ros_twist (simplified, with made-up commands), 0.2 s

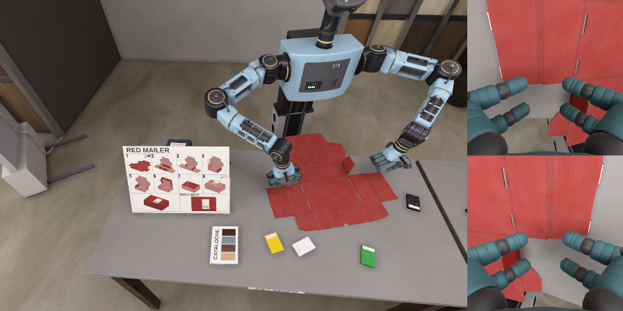R 419 -219 90, 0 22 -98, -1 -98 -22, 36, tips 19 -26 111, 19 26 110, -19 26 110, -19 -26 110. L 423 215 90, 0 -23 -97, 0 -97 23, 35, tips 19 26 110, 19 -26 110, -19 -26 111, -19 26 110. Base. Camera 1003 -533 986, -65 10 -75, 17 99 -1

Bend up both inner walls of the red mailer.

right_twist: {linear: {x: 0.076, y: -0.114, z: -0.136}, angular: {x: -0.09, y: 0.02, z: 0.00}}
right_gripper: {position: 0.036}
right_thumb: {thumb_x: 0.000, thumb_y: 0.000, thumb_z: 0.000}
right_index: {index_x: 0.000, index_y: 0.000, index_z: 0.000}
right_middle: {middle_x: 0.000, middle_y: 0.000, middle_z: 0.000}
right_ring: {ring_x: 0.000, ring_y: 0.000, ring_z: 0.000}
left_twist: {linear: {x: 0.075, y: 0.118, z: -0.139}, angular: {x: 0.10, y: 0.03, z: 0.00}}
left_gripper: {position: 0.036}
left_thumb: {thumb_x: 0.000, thumb_y: 0.000, thumb_z: 0.000}
left_index: {index_x: 0.000, index_y: 0.000, index_z: 0.000}
left_middle: {middle_x: 0.000, middle_y: 0.000, middle_z: 0.000}
left_ring: {ring_x: 0.000, ring_y: 0.000, ring_z: 0.000}
cmd_vel: {linear: {x: 0.000, y: 0.000}, angular: {z: 0.00}}
